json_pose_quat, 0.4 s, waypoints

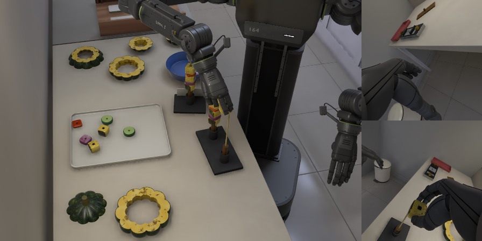R 513 -67 1048, -16 25 -96, 85 52 0, 26, tips 12 20 104, 20 58 105, 5 59 105, -8 36 47, -19 35 43. L 502 260 886, 0 0 -100, -100 0 0, 81, tips 13 10 103, 18 -89 104, 3 -90 105, -11 -90 102, -24 -88 86. Base. Camera 1397 91 1850, -68 -22 -70, -31 95 0
{"right": {"position": [0.513, -0.067, 1.048], "rotation": [0.131, -0.484, -0.862, -0.072], "gripper": 0.026, "thumb": [0.012, 0.020, 0.104], "index": [0.020, 0.058, 0.105], "middle": [0.005, 0.059, 0.105], "ring": [-0.008, 0.036, 0.047], "little": [-0.019, 0.035, 0.043]}, "left": {"position": [0.502, 0.260, 0.886], "rotation": [0.001, 0.708, -0.707, -0.001], "gripper": 0.081, "thumb": [0.013, 0.010, 0.103], "index": [0.018, -0.089, 0.104], "middle": [0.003, -0.090, 0.105], "ring": [-0.011, -0.090, 0.102], "little": [-0.024, -0.088, 0.086]}, "base": [0.000, 0.000, 0.000]}

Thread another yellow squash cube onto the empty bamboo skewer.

{"right": {"position": [0.506, -0.056, 1.036], "rotation": [0.131, -0.483, -0.862, -0.072], "gripper": 0.011, "thumb": [0.013, 0.040, 0.098], "index": [0.019, 0.048, 0.103], "middle": [0.004, 0.050, 0.103], "ring": [-0.008, 0.036, 0.046], "little": [-0.018, 0.035, 0.043]}}
